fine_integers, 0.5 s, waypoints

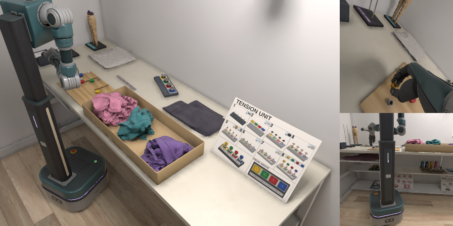R 264 126 852, -1 0 -100, 100 1 -1, 9, tips 15 33 124, 24 58 125, 6 55 125, -9 41 57, -21 40 52. Base. Camera -909 -1329 1827, 70 39 -60, 49 -87 0
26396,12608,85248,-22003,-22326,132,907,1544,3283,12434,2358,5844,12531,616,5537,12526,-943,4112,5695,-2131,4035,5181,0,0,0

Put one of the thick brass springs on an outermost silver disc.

32050,2910,88625,-22647,-21741,132,16,1535,4001,12231,2260,5405,12410,651,5195,12332,-1050,4262,5606,-2111,4078,5145,4,-3,2
